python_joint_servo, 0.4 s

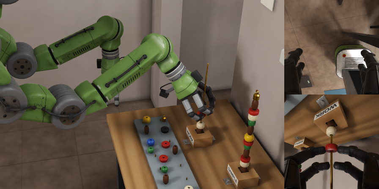R joints -27 14 36 65 119 103 99, 668 -36 112, 61 -23 -76, 35 94 0, 21, tips 18 -18 131, 18 19 131, -18 11 128, -18 -12 128. L joints 14 -37 65 82 55 -142 129, 383 271 4, 0 0 -100, -5 -100 0, 126, tips 18 74 147, 18 -74 147, -18 -74 147, -18 74 147. Torso joints 604. Base. Camera 384 -1052 843, 7 84 -54, 100 -8 0
right.servo_j([-0.467, 0.244, 0.625, 1.140, 2.079, 1.798, 1.734])
right.gripper.move(0.021)
right.move_thumb(0.018, -0.018, 0.131)
right.move_index(0.018, 0.019, 0.131)
right.move_middle(-0.018, 0.011, 0.128)
right.move_ring(-0.018, -0.012, 0.128)
left.servo_j([0.236, -0.647, 1.140, 1.430, 0.965, -2.477, 2.250])
left.gripper.move(0.126)
left.move_thumb(0.018, 0.074, 0.147)
left.move_index(0.018, -0.074, 0.147)
left.move_middle(-0.018, -0.074, 0.147)
left.move_ring(-0.018, 0.074, 0.147)
torso.move(0.604)
base.move(0.000, 0.000, 0.000)

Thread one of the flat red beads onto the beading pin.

right.servo_j([-0.467, 0.232, 0.575, 1.141, 2.113, 1.719, 1.799])
right.gripper.move(0.005)
right.move_thumb(0.018, -0.013, 0.129)
right.move_index(0.018, 0.011, 0.128)
right.move_middle(-0.018, 0.010, 0.127)
right.move_ring(-0.018, -0.011, 0.127)
